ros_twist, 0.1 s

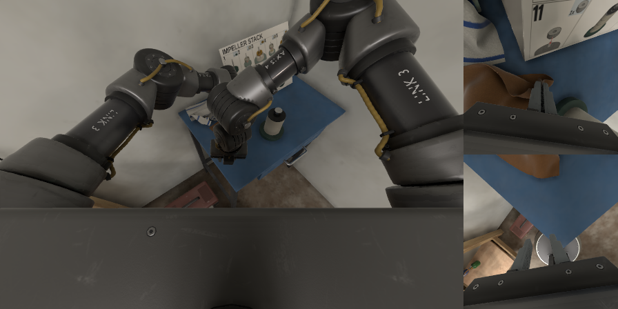R 372 19 924, 14 10 -98, 2 -99 -10, 35. L 660 -71 838, 32 -28 -91, 7 -95 32, 3. Base. Head 0 62. Camera 115 0 1441, 47 0 -88, 0 -100 0

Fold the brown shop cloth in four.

right_twist: {linear: {x: 0.000, y: 0.000, z: 0.000}, angular: {x: 0.00, y: 0.00, z: 0.00}}
right_gripper: {position: 0.035}
left_twist: {linear: {x: 0.000, y: 0.000, z: 0.000}, angular: {x: 0.00, y: 0.00, z: 0.00}}
left_gripper: {position: 0.034}
cmd_vel: {linear: {x: 0.000, y: 0.000}, angular: {z: 0.00}}
head: {pan: 0.00, tilt: 0.00}
